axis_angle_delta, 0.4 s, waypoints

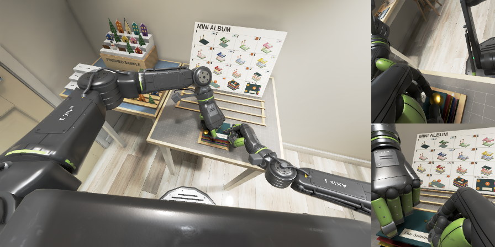R 378 -134 63, 38 65 -66, 92 -17 37, 0, tips 21 44 80, 17 50 125, 6 44 74, -10 40 66, -22 39 60. L 381 -60 57, 1 -1 -100, 83 56 0, 4, tips 19 -35 105, 17 -64 108, 6 -43 64, -10 -41 57, -22 -41 52. Base. Head 5 57. Camera 92 3 547, 55 5 -84, 9 -100 0

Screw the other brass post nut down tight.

right position: 0.1 -0.1 -0.3; rotation: -0.62 0.60 -0.50 0.4; thumb: 0.0 0.0 0.0; index: -0.2 0.6 0.1; middle: 0.0 0.0 0.0; ring: 0.0 0.0 0.0; little: 0.0 0.0 0.0
left position: -0.3 0.2 -0.2; rotation: 0.04 0.01 -1.00 14.8; gripper: 0.0; thumb: 0.0 -0.4 -0.2; index: 0.1 0.6 -0.3; middle: 0.0 -0.1 -0.1; ring: 0.0 0.0 0.0; little: 0.0 0.0 0.0
base: 0.0 0.0 0.0
